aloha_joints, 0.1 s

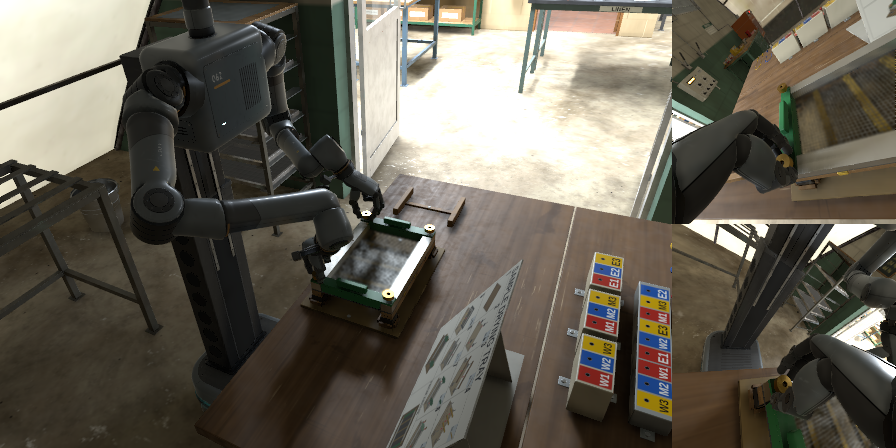R joints 39 55 -63 107 98 -76 -92, 396 -148 100, 0 0 -100, -77 64 0, 28, tips 17 27 123, 26 72 125, 6 72 125, -13 40 67. L joints -17 22 -42 120 -27 -77 64, 397 142 100, -2 0 -100, -94 -35 1, 20, tips 17 -29 124, 25 -64 125, 6 -67 126, -13 -40 66. Torso joints 818. Base. Camera 917 -932 893, -41 71 -57, 88 46 -6
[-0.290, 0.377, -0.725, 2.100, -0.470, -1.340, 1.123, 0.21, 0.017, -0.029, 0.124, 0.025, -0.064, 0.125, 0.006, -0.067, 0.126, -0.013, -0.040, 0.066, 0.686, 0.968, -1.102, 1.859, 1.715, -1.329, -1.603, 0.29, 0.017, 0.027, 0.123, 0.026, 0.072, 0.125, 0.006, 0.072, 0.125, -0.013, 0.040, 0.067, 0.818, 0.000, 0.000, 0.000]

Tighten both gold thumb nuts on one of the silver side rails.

[-0.293, 0.332, -0.733, 2.076, -0.545, -1.388, 1.191, 0.07, 0.017, -0.034, 0.123, 0.025, -0.060, 0.124, 0.006, -0.064, 0.125, -0.013, -0.040, 0.066, 0.701, 0.955, -1.110, 1.845, 1.721, -1.369, -1.667, 0.00, 0.019, 0.050, 0.115, 0.025, 0.057, 0.121, 0.006, 0.057, 0.120, -0.013, 0.040, 0.064, 0.818, 0.000, 0.000, 0.004]
